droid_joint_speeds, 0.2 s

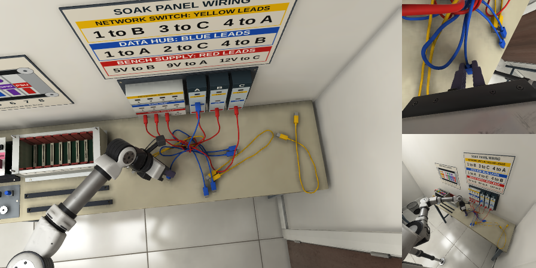R joints -52 91 97 104 60 71 4, 681 -109 33, -24 -47 -85, -69 -52 49, 15. Torso joints 602. Base. Camera 491 -165 1189, 24 -6 -97, -25 -97 0

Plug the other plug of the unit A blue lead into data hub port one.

[0.05, 0.14, -0.09, 0.06, -0.08, 0.31, 0.25, 1.00, 0.000, 0.000, 0.000, 0.00]
